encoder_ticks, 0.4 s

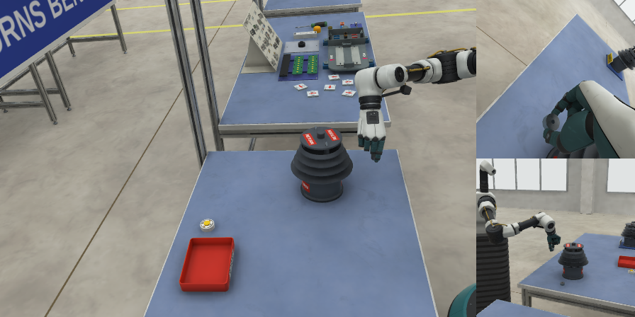R joints 12 65 105 92 -78 -40, 434 -398 157, 0 0 -100, 57 82 0, 11, tips 16 29 124, 16 65 125, 6 45 63, -10 43 56, -22 42 51. Torso joints 344. Base. Camera 1222 418 923, -32 -77 -56, -88 46 -12
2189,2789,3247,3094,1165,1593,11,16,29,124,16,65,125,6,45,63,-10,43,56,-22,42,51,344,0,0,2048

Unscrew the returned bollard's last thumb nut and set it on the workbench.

2113,2680,3200,3010,1189,1471,0,16,42,121,17,52,121,6,45,63,-11,42,56,-22,42,51,344,0,0,2048
